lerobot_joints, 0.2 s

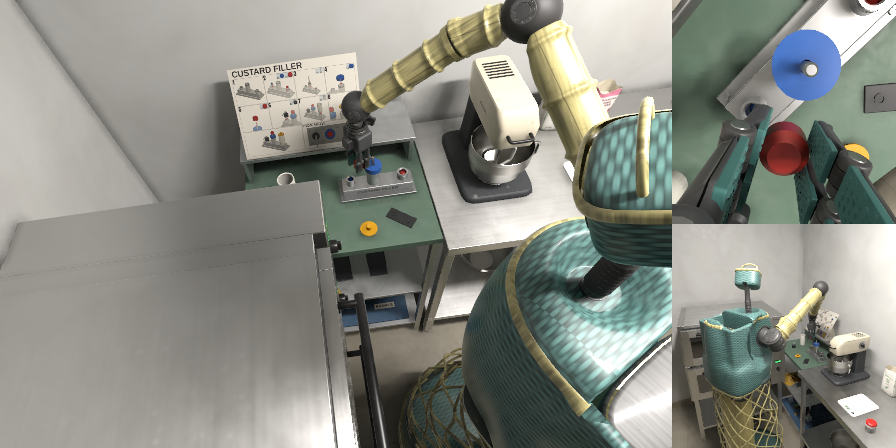R joints 127 10 31 94 138 48 133, 789 -50 184, 1 0 -100, -100 -1 -1, 30. Torso joints 779. Base. Camera 19 475 1213, 49 -26 -83, -57 -82 -8
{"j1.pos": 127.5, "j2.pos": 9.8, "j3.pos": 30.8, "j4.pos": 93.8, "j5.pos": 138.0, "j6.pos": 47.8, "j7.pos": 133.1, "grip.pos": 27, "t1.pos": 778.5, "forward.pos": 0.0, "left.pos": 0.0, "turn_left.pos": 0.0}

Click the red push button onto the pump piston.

{"j1.pos": 130.0, "j2.pos": 13.1, "j3.pos": 29.9, "j4.pos": 95.6, "j5.pos": 137.7, "j6.pos": 49.1, "j7.pos": 130.7, "grip.pos": 19, "t1.pos": 778.3, "forward.pos": -0.2, "left.pos": 0.0, "turn_left.pos": 0.0}
